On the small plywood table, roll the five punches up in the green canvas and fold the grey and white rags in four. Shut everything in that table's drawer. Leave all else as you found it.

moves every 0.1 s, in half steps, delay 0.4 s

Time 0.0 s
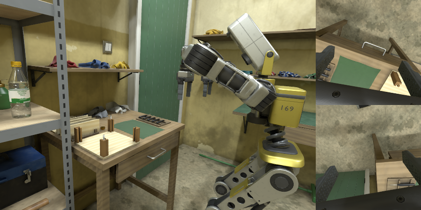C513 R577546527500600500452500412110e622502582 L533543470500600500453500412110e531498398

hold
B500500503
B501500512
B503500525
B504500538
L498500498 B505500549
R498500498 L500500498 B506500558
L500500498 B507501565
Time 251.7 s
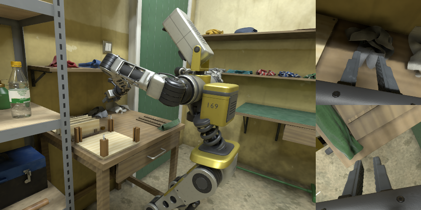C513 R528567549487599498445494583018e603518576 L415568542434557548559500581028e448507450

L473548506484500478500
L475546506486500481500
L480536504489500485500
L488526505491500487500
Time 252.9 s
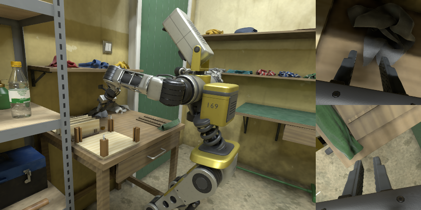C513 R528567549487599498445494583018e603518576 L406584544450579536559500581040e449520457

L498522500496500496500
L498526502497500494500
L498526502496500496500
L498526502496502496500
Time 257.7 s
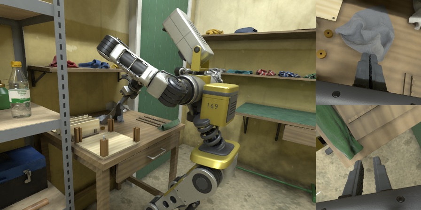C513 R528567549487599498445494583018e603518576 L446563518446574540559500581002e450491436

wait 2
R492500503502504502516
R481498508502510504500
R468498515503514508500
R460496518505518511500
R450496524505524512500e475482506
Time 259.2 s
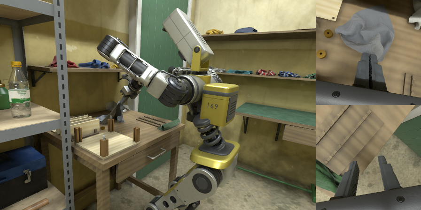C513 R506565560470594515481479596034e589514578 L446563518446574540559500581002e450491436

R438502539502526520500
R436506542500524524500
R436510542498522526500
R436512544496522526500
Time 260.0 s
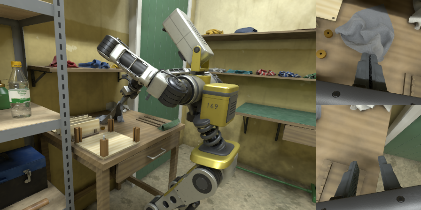C513 R479566576452582532527479594034e573514579 L446563518446574540559500581002e450491436

R438514547496522526500
R446510541498520524500 L500500500
R455506532498516520500
R468506525499512514500
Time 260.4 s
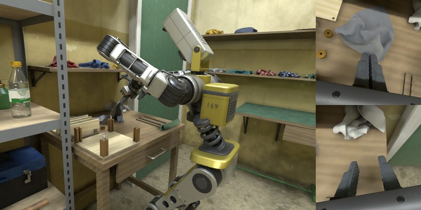C513 R464569585444573539546489588034e565518579 L446563518446574540559500581002e450491436

R476504518499508510500
R487502509499504506500
hold
hold
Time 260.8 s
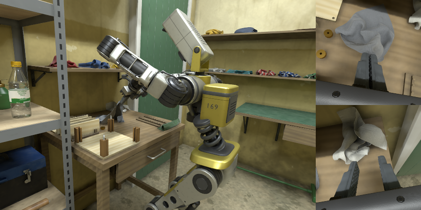C513 R454571593439566545558498582034e558522578 L446563518446574540559500581002e450491436

R500504504498498498503
R499508512498494498500
R496514518498488496500
R496520522497486494500
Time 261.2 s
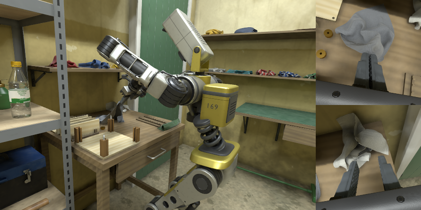C513 R453571594438564546559500580034e557523577 L446563518446574540559500581002e450491436

R496526526497482490500
R495530532497478490500
R495530534495476489500
R493528535495476489500
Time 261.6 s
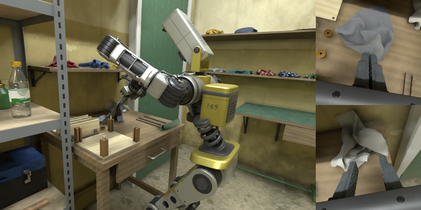C513 R452574597437567540553499585037e557524578 L446563518446574540559500581002e450491436

R493528533497476490500
R495530532497478492500
R495524530497480492500
R496520524497482492500
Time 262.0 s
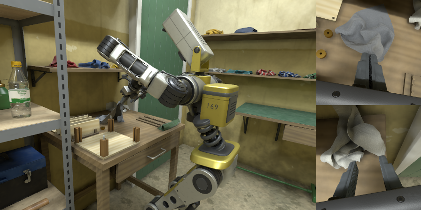C513 R451580605437573527538499592037e555527577 L446563518446574540559500581002e450491436

R496514518498486496500
R499512512500492498500
R499506506500496498500
hold
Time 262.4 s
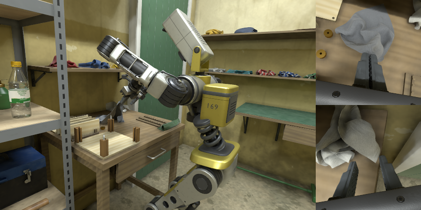C513 R449586611439578516524499597037e549532575 L446563518446574540559500581002e450491436

hold
hold
R496502502500500500493
R494506501500498498500
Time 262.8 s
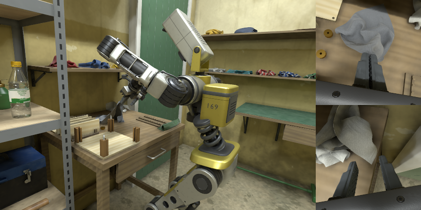C513 R449587612440579513520500598037e546534574 L446563518446574540559500581002e450491436

R490512501
R488516503500498498500
R484520503498496498500
R482522502498496496500
R482524502
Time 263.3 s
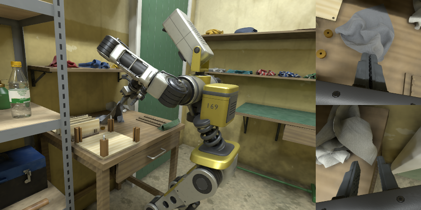C513 R448588613440579512519499598030e544535572 L446563518446574540559500581002e450491436

R486526503
R490524503
R494520501e453512460
R498514500e465508467
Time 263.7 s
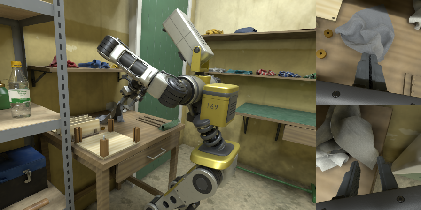C513 R445592613442581510517500599030e534538566 L446563518446574540559500581002e450491436

R502512496500500498500
hold
hold
hold
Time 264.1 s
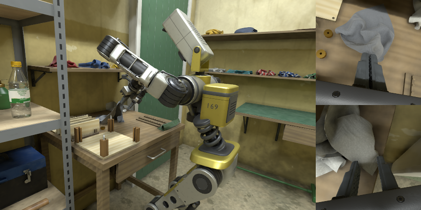C513 R443597613442581510517500599030e526541558 L446563518446574540559500581002e449491436

hold
hold
hold
R500500500500500500470e494498495
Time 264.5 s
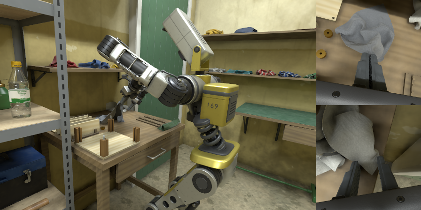C513 R443598613442581510517500599030e526541558 L446563518446574540559500581002e449491436

Re494498495
hold
hold
hold
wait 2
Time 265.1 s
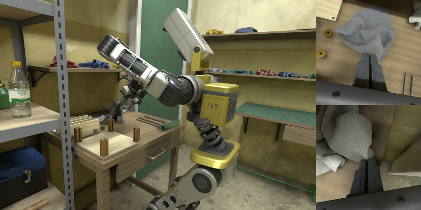C513 R443598613442581510517500599002e525541558 L446563518446574540559500581002e449491436

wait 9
R498486500502502502500e533506531
R501476492502504502500e569506559
R507464485500506504500
R511464473498508502500
R511450465500512504500
R517456451502514504500
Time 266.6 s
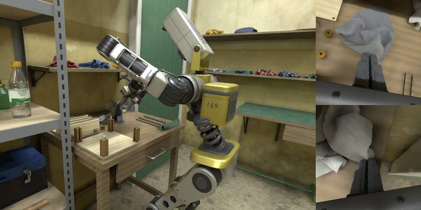C513 R443595613442580512518499598002e532541564 L446563518446574540559500580002e449491437

R523468442500516504500
R528478432500516502500
R531484428500516502500
R531488428500518502500
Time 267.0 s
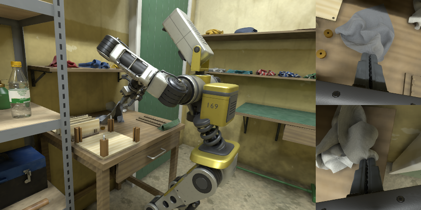C513 R446586606441579518527499596002e547537573 L446563518446574540559500581002e449491436

R531488428498518502500
R531488428498518502500
R532492431500518502500
R532500435500518502500
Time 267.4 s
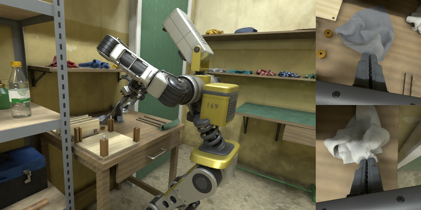C513 R453582591442577526539499592002e556534577 L446563518446574540559500581002e449491436

R532518439500516500500
R529532444500514500500
R524536454500510500500
R521534464498508500500
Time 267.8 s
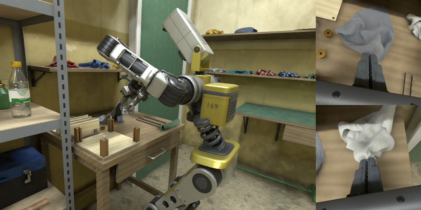C513 R460580577444576533551500586002e560534578 L446563518446574540559500581002e449491436

R516528473498506500500
R512522481500504498500
R505512490
R500504496500502500500
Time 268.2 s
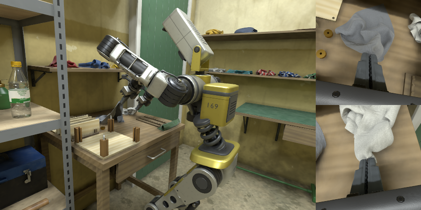C513 R465587567447576537558500582002e559538578 L446563518446574540559500581002e449491436

hold
hold
R502512500
R504524498
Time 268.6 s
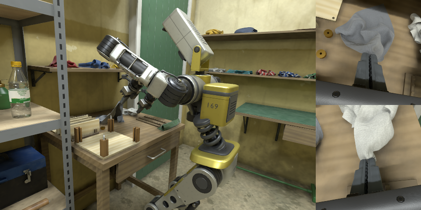C513 R467590564448577539559499580002e558540577 L446563518446574540559500581002e449491436

R504530498
R502526498e498508498
R502518498e498500500
hold
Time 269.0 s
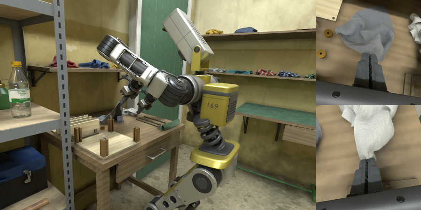C513 R467593564449577539560500580002e558541577 L446563518446574540559500581002e449491436

R500500500
hold
R500500500500500500528
hold
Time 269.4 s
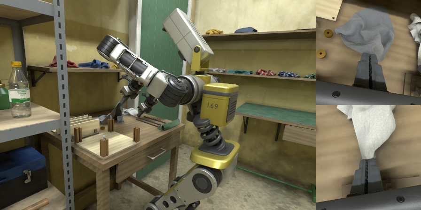C513 R468597563448576539560500580002e558542577 L446563518446574540559500581002e450491436

hold
hold
hold
hold
R504488498
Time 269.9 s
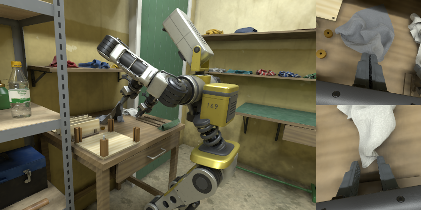C513 R468597563448576539559500580030e558542577 L446563518446574540559500581002e450491436

R509476495
R513462491
R519454490500498500500
R525450490500490500500
R531452489502478500500
R533456489502472502500
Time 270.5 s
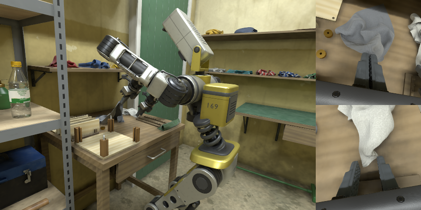C513 R469593563448576539560500580030e559540577 L446563518446574540559500581002e450491436

R535460487500470502500
R535462489500470502500
R535462489502470502500
R535464489502470502500
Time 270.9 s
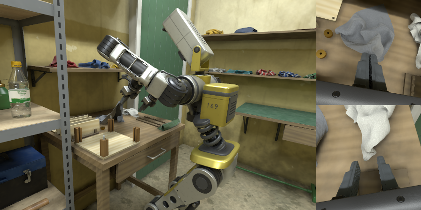C513 R475583560444576533550499586030e569535580 L446563518446574540559500581002e450491436

R533464487502470500500
R529468491500474500500
R525474492500478500500
R521480494500484502500
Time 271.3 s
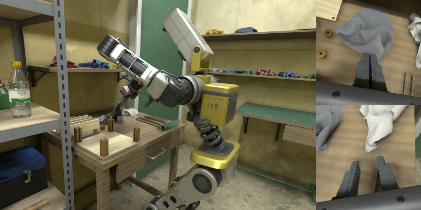C513 R483574558437575521530499595030e583531580 L446563518446574540559500581002e449491436

R514486495500488502500
R506492499
hold
R500500500
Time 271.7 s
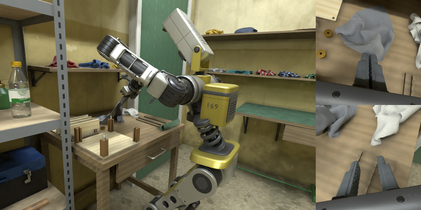C513 R489568556434574509512499599030e592529579 L446563518446574540559500581002e450491436

hold
L500498500
R498498500500496502500 L500488500
R498496500500492504500 L500476502502500502500
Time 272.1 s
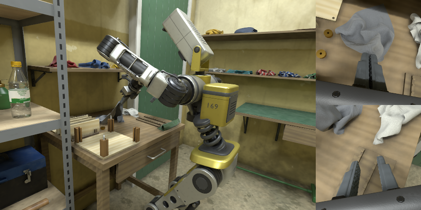C513 R490566555433574506508499600030e594528579 L446563518446574540559500581002e450491436

R498492500497488508500 L500462504
R496490500497486512500 L500450504502500502500
R494486499497480516500 L498434504504500504500
R494484499494476518500 L497422506505500507500e518466482
R494482501494476518500 L497420506503500506500e520464482
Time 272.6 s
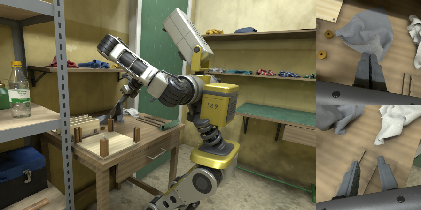C513 R490566555431572503504499600030e596529578 L446560518445573540559500580002e450489435

R494482499496476518500 L499420508504500504500e520470484
R494482497496474518500 L497420506504500504500
R496482500494474518500 L499418506503500506500
R496482500494474520500 L499420506503500506500
